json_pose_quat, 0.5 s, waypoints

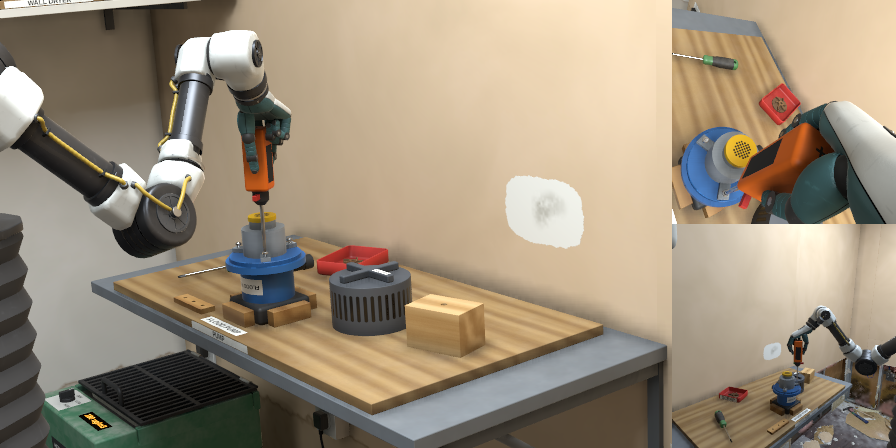R 525 -314 307, 1 2 -100, 99 16 1, 35, tips 15 21 124, 23 71 125, 6 71 125, -10 43 56, -22 42 51. Base. Camera -1112 -1277 640, 87 44 -23, 43 -90 -7
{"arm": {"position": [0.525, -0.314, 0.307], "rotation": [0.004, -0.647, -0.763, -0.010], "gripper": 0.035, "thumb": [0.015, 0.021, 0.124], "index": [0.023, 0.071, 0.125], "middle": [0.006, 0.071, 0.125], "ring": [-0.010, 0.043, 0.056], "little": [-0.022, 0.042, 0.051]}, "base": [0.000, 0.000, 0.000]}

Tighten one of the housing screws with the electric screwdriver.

{"arm": {"position": [0.524, -0.314, 0.295], "rotation": [0.010, -0.650, -0.760, -0.008], "gripper": 0.021, "thumb": [0.020, 0.062, 0.107], "index": [0.022, 0.049, 0.118], "middle": [0.005, 0.049, 0.116], "ring": [-0.011, 0.042, 0.056]}}
